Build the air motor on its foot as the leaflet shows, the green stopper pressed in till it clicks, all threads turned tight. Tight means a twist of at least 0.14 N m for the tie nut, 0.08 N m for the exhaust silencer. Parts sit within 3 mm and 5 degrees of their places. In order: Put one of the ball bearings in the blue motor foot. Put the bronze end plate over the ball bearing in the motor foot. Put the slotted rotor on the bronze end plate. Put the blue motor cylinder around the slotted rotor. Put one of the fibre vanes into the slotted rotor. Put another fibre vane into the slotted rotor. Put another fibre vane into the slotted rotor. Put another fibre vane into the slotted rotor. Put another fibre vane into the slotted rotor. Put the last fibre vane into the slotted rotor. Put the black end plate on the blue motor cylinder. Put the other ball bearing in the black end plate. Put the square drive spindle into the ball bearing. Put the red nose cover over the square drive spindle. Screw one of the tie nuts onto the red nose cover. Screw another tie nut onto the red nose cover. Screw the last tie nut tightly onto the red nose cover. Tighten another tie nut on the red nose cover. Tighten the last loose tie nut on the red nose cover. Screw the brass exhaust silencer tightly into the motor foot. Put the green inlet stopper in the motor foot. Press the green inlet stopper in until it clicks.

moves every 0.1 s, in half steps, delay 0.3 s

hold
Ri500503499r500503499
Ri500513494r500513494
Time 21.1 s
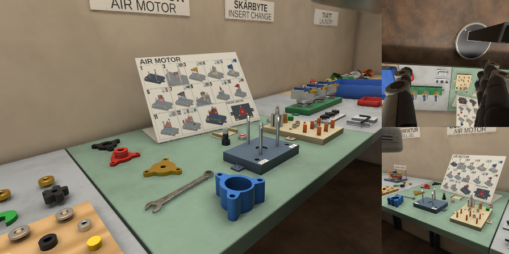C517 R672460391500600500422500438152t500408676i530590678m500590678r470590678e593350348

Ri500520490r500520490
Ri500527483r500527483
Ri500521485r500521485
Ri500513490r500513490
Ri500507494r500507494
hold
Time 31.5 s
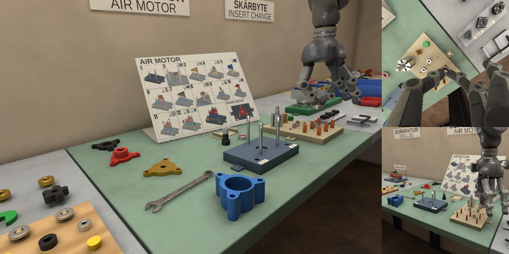C517 R597537429499600500599500488003t500488676i530595676m500514678r470595676e604387373

R457474485500504500500
R428478475500506500500
R409482462500508500500
R401484450500510500500
R402490440500512500500e436476471
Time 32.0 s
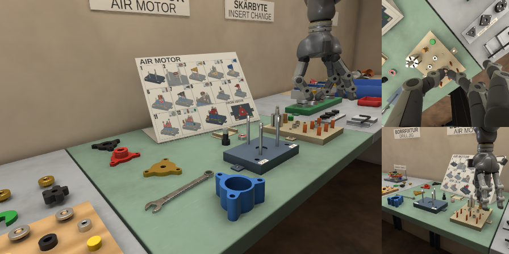C517 R590532427499600500599501486003t500488676i530595676m500514678r470595676e602384370

R404492435500512500500e438478470
R411496428500512500500e440480466
R414498423500512500500e440482464
R421502417500512500500e441484462
R425506412500512500500e441488462
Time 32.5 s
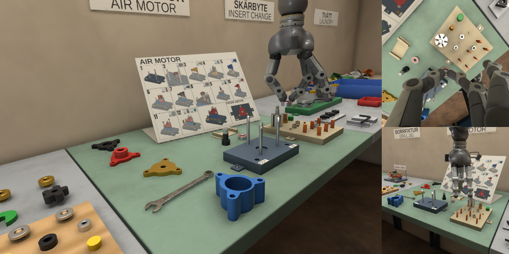C517 R564529412499600501597501476003t500488676i530595676m500514678r470595676e584377363

R434516411498510499500
R448528418498508499500
R470546447500506500500
R488560479
R499562496
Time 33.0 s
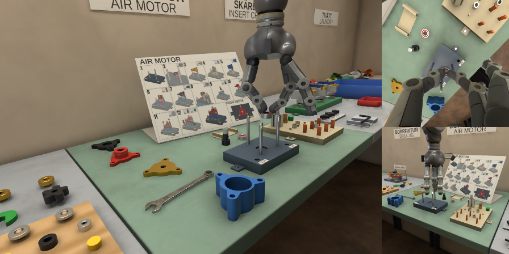C517 R543532389500600501594500465003t500488676i530595676m500514678r470595676e567373353

R500554500
R500532500
hold
hold
hold
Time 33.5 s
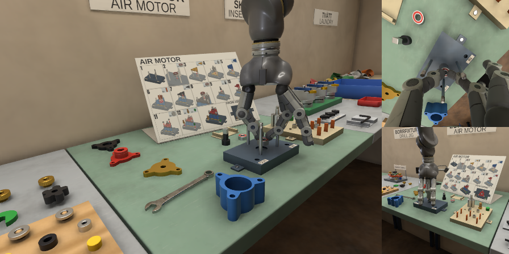C517 R541547384500600500593500463003t500488676i530595676m500514678r470595676e558383357

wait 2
R499502502
R497506503498500499500
R496508505
R497508503
R500508500
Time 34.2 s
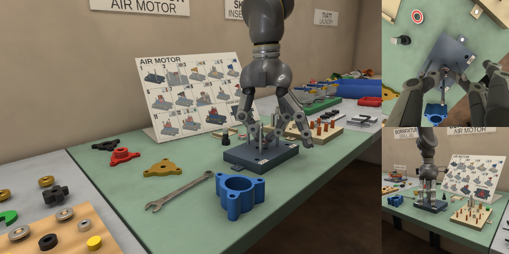C517 R541547384500600501593500463003t500488676i530595676m500514678r470595676e557384357

R500508500
R500508500
R500510500
R500500500
hold
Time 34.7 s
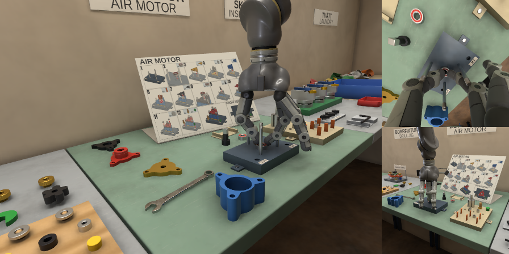C517 R540549385500600500593500463003t500488675i530595676m500514678r470595676e557386359

hold
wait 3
R500498500
R500504500t500529483m500455471
R500510500t500531481m500453468
R500516500
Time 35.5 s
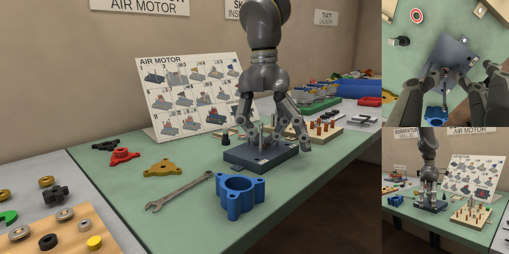C517 R540550385500600500593500463003t500488675i530595676m500514678r470595676e556386359

R500522500
R500520500
hold
hold
R500510500
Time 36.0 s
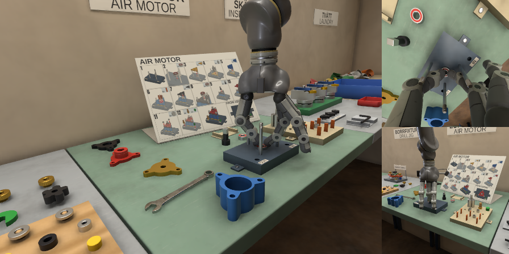C517 R540550385500600500593500463003t500488675i530595676m500514678r470595676e556387359

R500500500
R500498500t500523487i500508496m500462478r500508496
Rt500507496i500520489m500484493r500520489
Rt500495500i500522487m500500499r500520488
Rt500493501i500519487m500503500r500516489
R500498500t500493501i500513490r500513490
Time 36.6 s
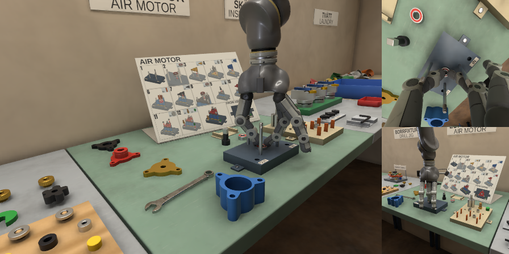C517 R540550385501600500593499463003t500488675i530596675m500514678r470596675e556387359

R500496500t500496501m500503501
R500476500
R500452500r500502498
R501432498m500499500
R494426498500496500500t500497500m500503500
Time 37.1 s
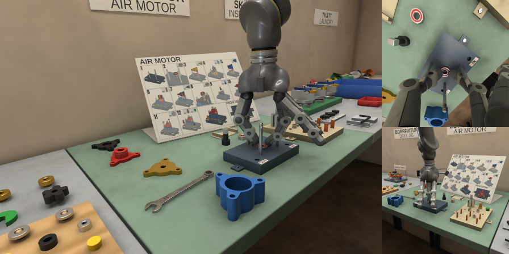C517 R540550385500600500593500463012t500481676i530624658m500516678r470623659e556386359

R458442494500480500500
R420466487498462499500t500497500m500503500e485488476
R402484483498448499500t500496500m500504500
R400494484500442500500
R406500484500440500500t500495500m500505500
